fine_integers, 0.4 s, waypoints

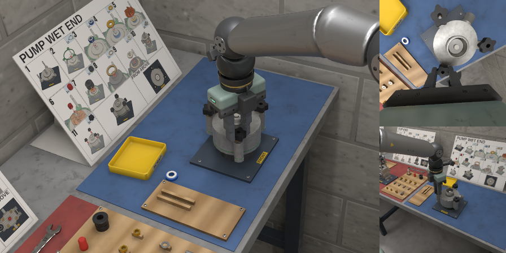R 473 -187 980, 0 0 -100, -46 -89 0, 28. Camera 71 607 1714, 43 -65 -62, -87 -49 -8
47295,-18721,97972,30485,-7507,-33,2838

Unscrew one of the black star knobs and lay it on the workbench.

47223,-18909,97948,30917,5422,-13,37
